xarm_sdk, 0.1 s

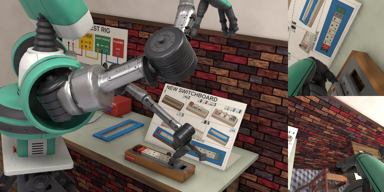R 474 -148 607, 0 0 -100, 100 0 0, 96, tips 15 -12 123, 21 106 124, 4 106 125, -13 107 122, -28 104 102. L 521 75 61, -25 44 -86, -85 -52 -1, 25, tips 15 -18 124, 15 -71 125, 6 -45 63, -10 -43 56, -22 -42 51. Base. Camera -129 -1068 744, 38 87 -31, 92 -38 6
right.set_servo_cartesian([473.6, -147.8, 607.0, 179.9, -0.1, 90.0])
right.set_gripper_position(850)
right.move_thumb(14.9, -12.0, 123.1)
right.move_index(21.1, 105.7, 124.2)
right.move_middle(3.9, 106.3, 125.3)
right.move_ring(-12.5, 106.7, 121.6)
right.move_little(-28.1, 104.4, 102.2)
left.set_servo_cartesian([521.0, 75.5, 61.2, -179.1, 30.6, -58.3])
left.set_gripper_position(222)
left.move_thumb(14.6, -18.2, 124.1)
left.move_index(14.7, -71.4, 125.2)
left.move_middle(6.5, -45.2, 63.0)
left.move_ring(-9.8, -42.9, 55.7)
left.move_little(-21.7, -41.6, 51.0)
base.move(0.0, 0.0, 0.0)

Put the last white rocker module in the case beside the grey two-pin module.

right.set_servo_cartesian([474.9, -147.7, 606.7, 180.0, -0.1, 90.0])
left.set_servo_cartesian([521.9, 75.5, 55.3, -179.1, 30.6, -58.3])
left.set_gripper_position(85)
left.move_thumb(16.6, -37.5, 120.1)
left.move_index(17.5, -53.3, 121.1)
left.move_middle(6.5, -44.4, 62.7)
left.move_ring(-10.0, -43.1, 55.6)
left.move_little(-21.0, -40.7, 51.6)
base.move(0.1, 0.0, 0.0)
